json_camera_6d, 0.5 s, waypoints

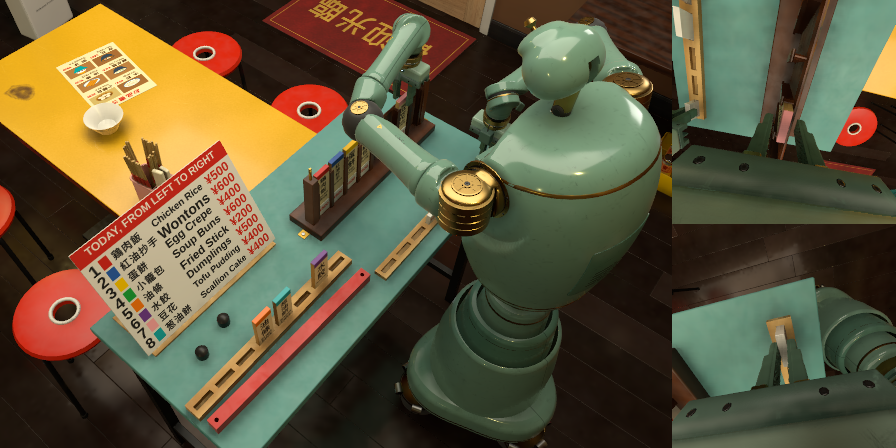R 415 -194 1733, 0 60 80, 77 51 -38, 11. L 177 -336 1662, -1 60 80, -77 -51 37, 31. Base. Camera 2119, 1 -60 -80
{"right": {"position": [0.415, -0.194, 1.733], "rotation": [0.637, -0.617, 0.462, 0.771, 0.511, -0.380], "gripper": 0.011}, "left": {"position": [0.177, -0.336, 1.662], "rotation": [-0.635, 0.616, -0.466, -0.773, -0.513, 0.373], "gripper": 0.031}, "base": [0.000, 0.000, 0.000]}

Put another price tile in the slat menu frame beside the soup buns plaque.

{"right": {"position": [0.411, -0.214, 1.707], "rotation": [0.631, -0.625, 0.460, 0.776, 0.506, -0.376], "gripper": 0.000}, "left": {"position": [0.166, -0.324, 1.609], "rotation": [-0.628, 0.627, -0.461, -0.778, -0.507, 0.371], "gripper": 0.031}, "base": [0.000, 0.000, 0.000]}
